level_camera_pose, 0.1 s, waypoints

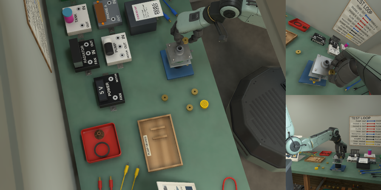R 174 1451 768, 0 100 0, -100 0 10, 16, tips 19 38 148, 31 72 150, 8 73 149, -13 51 68. Base. Camera 1591, 1 94 35, 100 -1 0
R544863442500600500400500510016t500500500i500500500m500500500r500500500 B500500500

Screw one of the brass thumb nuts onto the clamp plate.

R544863442500600500400500509002t501512497i499495499m500494498 B499500500
